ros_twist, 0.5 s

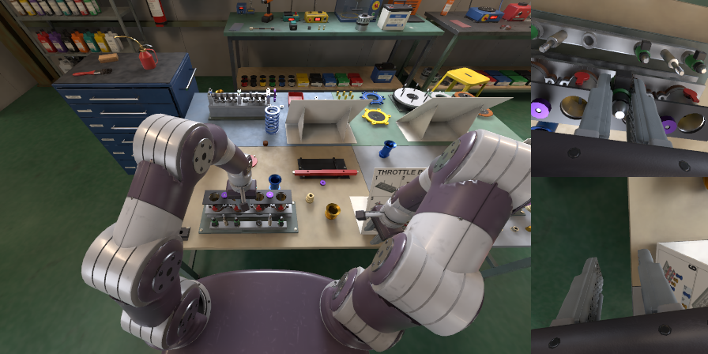R 288 -365 935, 0 0 -100, 99 12 0, 38. L 395 77 956, 0 2 -100, 0 100 2, 20. Base. Head 0 52. Camera 17 -2 1604, 61 0 -79, 0 -100 0

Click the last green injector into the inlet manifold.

right_twist: {linear: {x: 0.000, y: -0.001, z: 0.000}, angular: {x: 0.00, y: 0.00, z: 0.00}}
right_gripper: {position: 0.038}
left_twist: {linear: {x: 0.010, y: -0.088, z: -0.134}, angular: {x: 0.00, y: 0.00, z: 0.00}}
left_gripper: {position: 0.000}
cmd_vel: {linear: {x: 0.000, y: 0.000}, angular: {z: 0.000}}
head: {pan: 0.00, tilt: 0.00}
